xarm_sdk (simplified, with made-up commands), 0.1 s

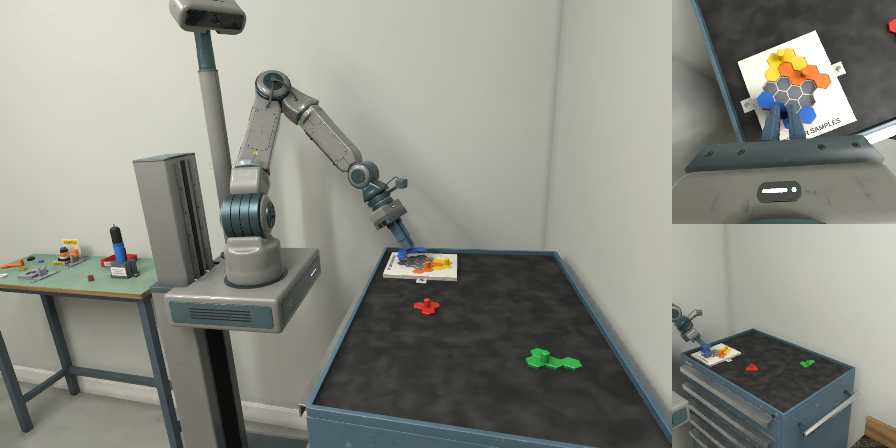R 440 148 52, 52 -19 -83, -34 -94 0, 11. Base. Camera 514 -874 410, -24 93 -27, 97 23 -7
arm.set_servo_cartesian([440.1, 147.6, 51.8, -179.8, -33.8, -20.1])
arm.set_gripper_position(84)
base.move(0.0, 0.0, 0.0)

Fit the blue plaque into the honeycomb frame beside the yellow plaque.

arm.set_servo_cartesian([440.2, 147.3, 49.3, -179.8, -33.8, -19.8])
arm.set_gripper_position(0)
base.move(-0.1, 0.0, 0.0)
